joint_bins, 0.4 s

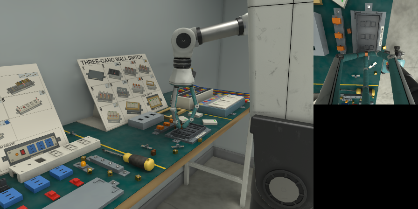R joints 60 78 -76 110 -102 76 61, 395 -361 52, 0 0 -100, -88 47 0, 6, tips 0 -9 200, 11 7 200, -5 3 199. Torso joints 397. Base. Camera -28 354 359, 57 -77 -27, -80 -59 1

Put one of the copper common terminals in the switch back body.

125 127 127 125 125 124 131 0 128 128 128 128 128 127 128 128 128 128 128 128 128
